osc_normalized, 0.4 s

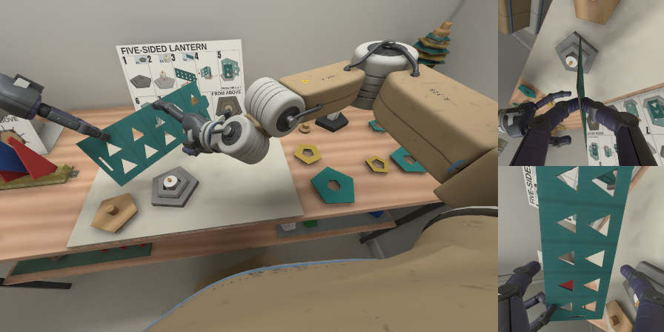R 471 38 171, 75 54 -39, -32 -21 -92, 110, tips 0 -64 147, 0 63 147. L 459 173 209, -2 -55 -84, 81 48 -34, 0, tips 0 6 144, 0 -5 145. Base. Head -20 54. Camera 94 -23 482, 55 -20 -81, -34 -94 0

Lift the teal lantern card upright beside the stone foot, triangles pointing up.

[-0.038, -0.194, 0.141, 0.039, 0.162, 0.004, -0.34, 0.000, 0.047, -0.002, 0.000, -0.098, -0.002, -0.094, -0.197, -0.023, 0.075, -0.256, -0.497, 1.00, 0.000, 0.000, 0.000, 0.000, 0.000, 0.000, 0.000, 0.000, 0.000, 0.000, 0.000]
